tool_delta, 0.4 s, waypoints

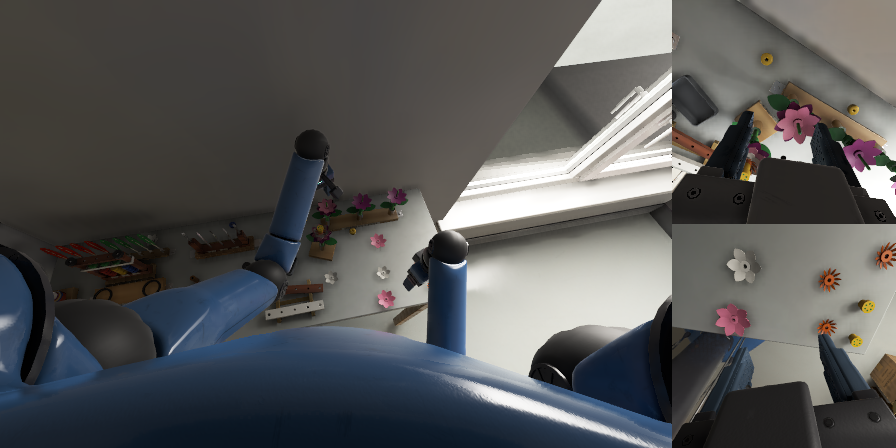R 237 747 223, 0 100 0, 86 0 51, 71. L -60 674 459, -2 100 7, 86 -2 52, 63. Base. Head 3 62. Camera 869, 0 88 47, 100 0 0

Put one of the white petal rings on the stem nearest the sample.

R500499500500500500500 L566367480514522512500 B500500500 E500500
